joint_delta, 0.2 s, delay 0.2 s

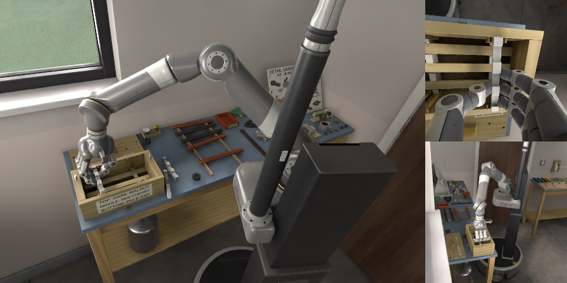R joints -54 50 32 78 -39 60 -41, 218 668 112, -7 15 -99, -38 91 17, 9, tips 0 -18 175, 30 14 178, 0 14 178, -30 14 178. Torso joints 820. Base. Camera -500 416 866, 75 -17 -63, -13 -99 11

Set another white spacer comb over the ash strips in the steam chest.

R494534489506498454521491t500513495i500494498m500494498r500494498 B500500500
